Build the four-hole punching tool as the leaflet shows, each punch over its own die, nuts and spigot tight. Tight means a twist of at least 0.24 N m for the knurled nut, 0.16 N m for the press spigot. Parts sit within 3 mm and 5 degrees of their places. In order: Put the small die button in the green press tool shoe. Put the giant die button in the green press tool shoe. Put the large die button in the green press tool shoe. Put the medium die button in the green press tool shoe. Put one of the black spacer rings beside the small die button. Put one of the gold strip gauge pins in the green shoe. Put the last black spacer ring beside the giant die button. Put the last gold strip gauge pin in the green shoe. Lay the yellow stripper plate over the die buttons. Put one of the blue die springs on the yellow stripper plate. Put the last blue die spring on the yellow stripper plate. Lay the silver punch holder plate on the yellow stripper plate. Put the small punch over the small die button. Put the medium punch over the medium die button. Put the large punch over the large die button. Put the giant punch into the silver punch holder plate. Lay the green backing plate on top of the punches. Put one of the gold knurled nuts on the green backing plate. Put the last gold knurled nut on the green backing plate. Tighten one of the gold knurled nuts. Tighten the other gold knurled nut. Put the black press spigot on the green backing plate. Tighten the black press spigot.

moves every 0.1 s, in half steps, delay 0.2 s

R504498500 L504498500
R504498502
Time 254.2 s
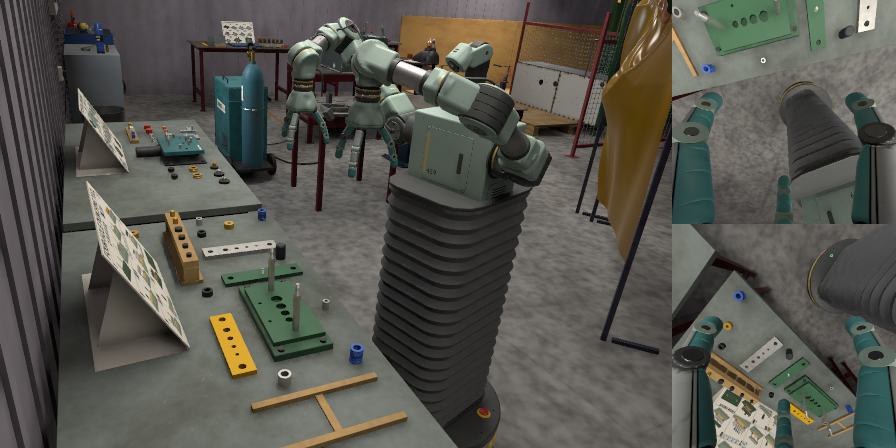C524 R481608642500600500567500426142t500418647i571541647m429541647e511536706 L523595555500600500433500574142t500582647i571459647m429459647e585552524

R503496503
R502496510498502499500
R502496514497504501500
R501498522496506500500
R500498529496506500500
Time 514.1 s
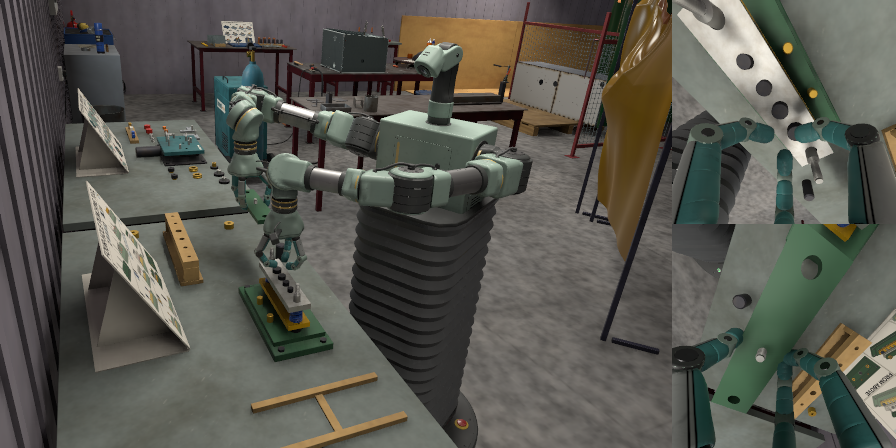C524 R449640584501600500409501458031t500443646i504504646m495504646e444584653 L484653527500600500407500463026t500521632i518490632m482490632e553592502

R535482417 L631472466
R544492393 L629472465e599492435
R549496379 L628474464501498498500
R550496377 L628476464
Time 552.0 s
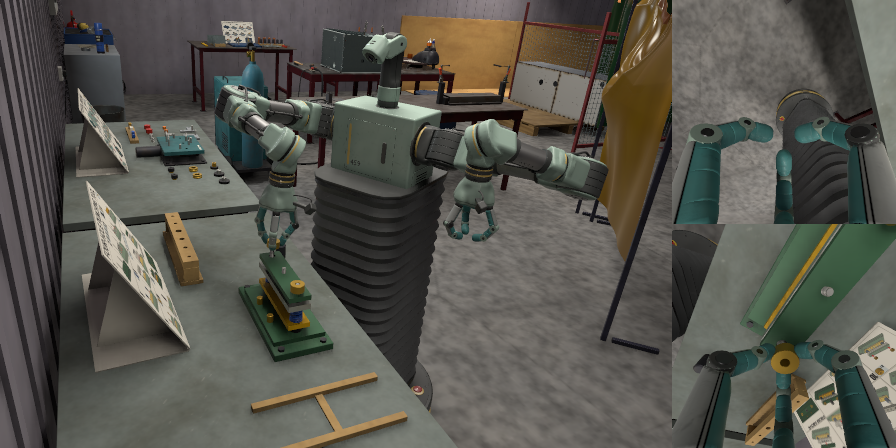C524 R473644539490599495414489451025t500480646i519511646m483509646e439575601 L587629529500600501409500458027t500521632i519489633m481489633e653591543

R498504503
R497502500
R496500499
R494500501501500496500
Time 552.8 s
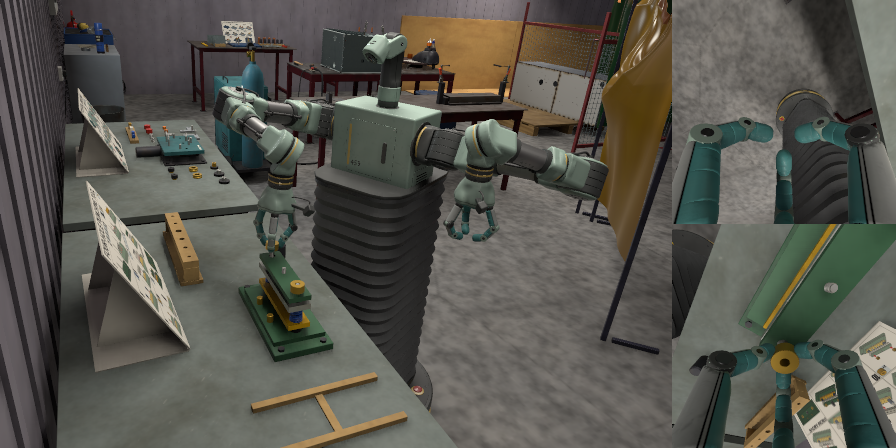C524 R472646540493600495413491451025t500480646i519510646m483509646e437578602 L587629529500600501409500457027t500521632i519489633m481489633e653591543

R496506502504500488500
R499508502502500494500
R500508503
R500510503
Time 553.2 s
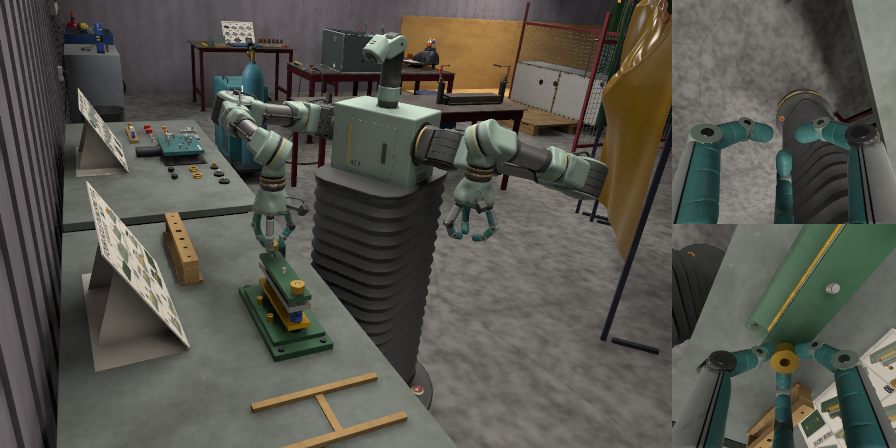C524 R472647540502600499413501450025t500480646i519510646m483509646e436580602 L587629529500600501409500458027t500521632i519489633m481489633e653591543

R500508503
R500506503
hold
hold
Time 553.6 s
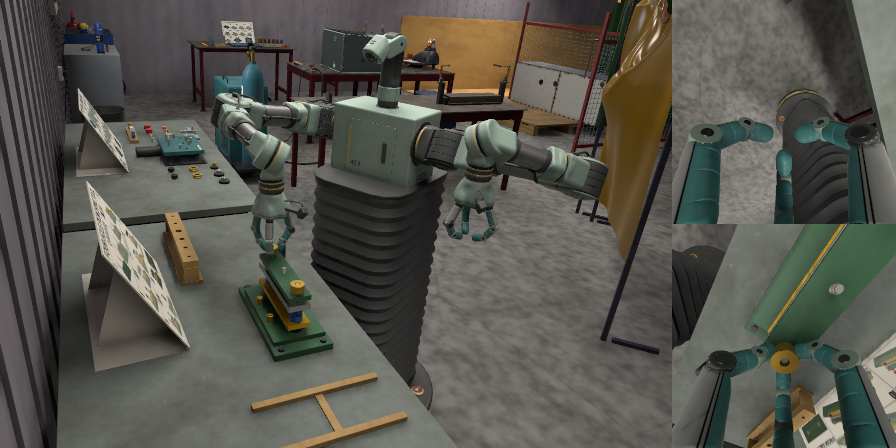C524 R472649540502600499413501450025t500480646i519510646m483509646e436581601 L587629529500600501409500458027t500521632i519489633m481489633e653591543

R500500503500550500500
R500500503500598500500e499524494
R500500503500634500500
R500500503499642502500
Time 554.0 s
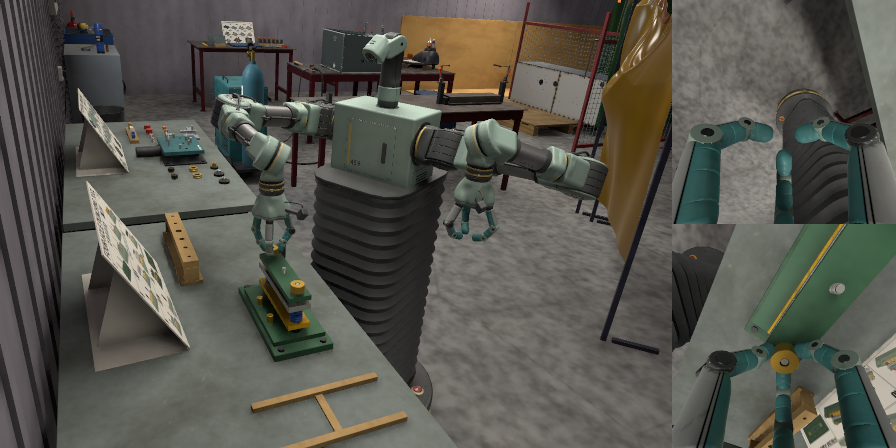C524 R472650540502600499407501464025t500480646i519510646m483509646e436583601 L587629529500600501409500458027t500521632i519489633m481489633e653591543

R500500503499644502500
R500500503500644500500
R500500503500644500500
R499500502500644500500
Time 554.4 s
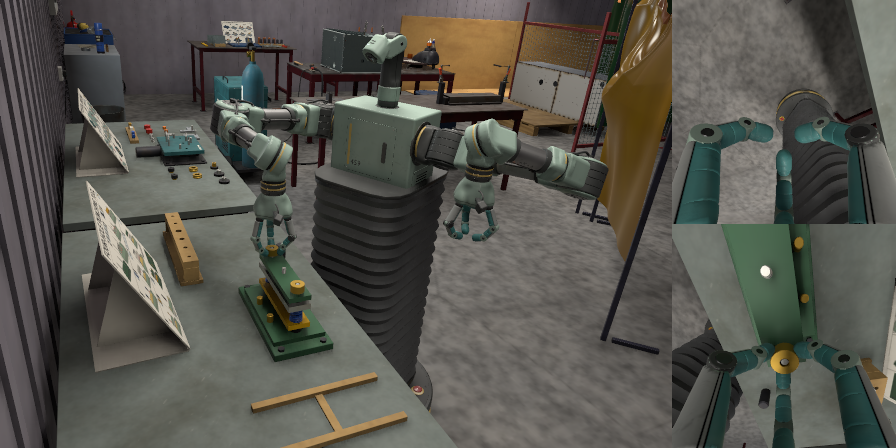C524 R472650540500600498412501548025t500480646i519510646m483509646e436586601 L587629529500600501409500458027t500521632i519489633m481489633e653591543

R499500502500644500500e506534489
R499500502500644500500 Le498500499
R499500502500646500500
R499500502502646501500t499520490m520487488
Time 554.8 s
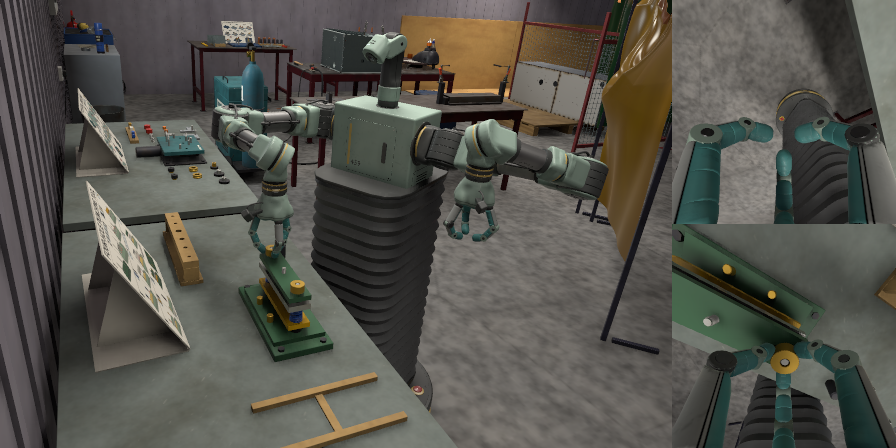C524 R472650539499600499481501598025t500480646i519510646m483509646e436591600 L587629529500600501409500458027t500521632i519489633m481489633e653591543

R496500502502644501500
R496500502500644500500
R496500502500644500500
R498500503500644500500
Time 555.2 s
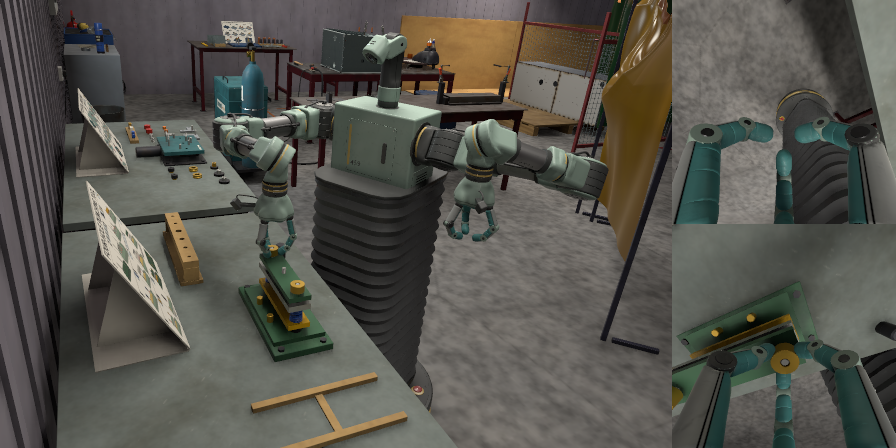C524 R472650539498600501564501576025t500480646i519510646m483509646e437596599 L587629529500600501409500458027t500521632i519489633m481489633e653591543

R498500503500644500500
R496500505500644500500
R496500505500644500500
R496500505500644500500e509538494
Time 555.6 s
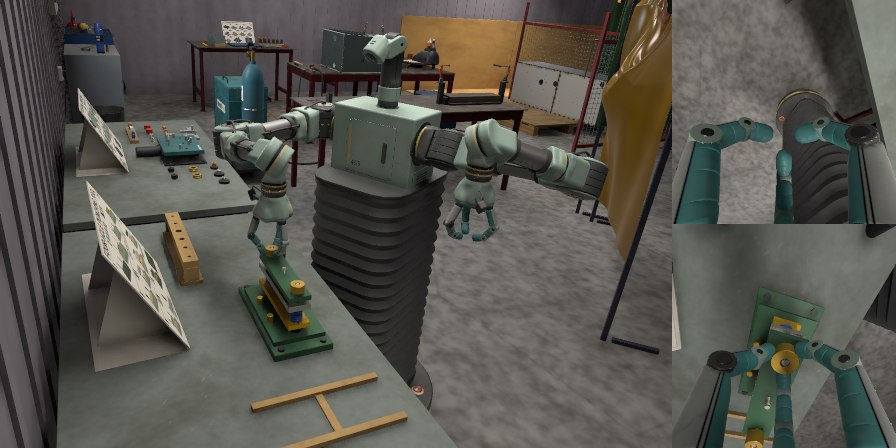C524 R472650539499600501600501498025t500480646i519510646m483509646e437602599 L587629529500600501409500458027t500521632i519489633m481489633e653591543

R498500506500644500500
R499500504500636500500
R499500504500594500500
R499500504501548498500
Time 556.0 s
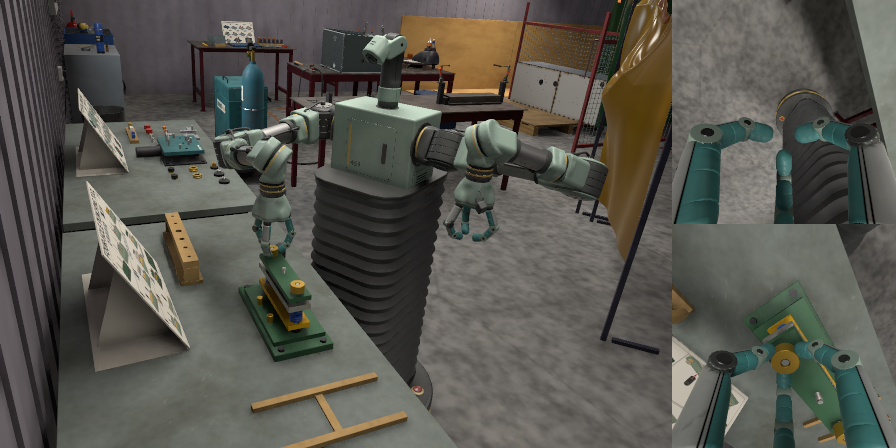C524 R471650539501600501562501422025t500480646i520510646m483510646e438608599 L587629529500600501409500458027t500521632i519489633m481489633e652592543

hold
hold
Rm520485488
Lt500500501
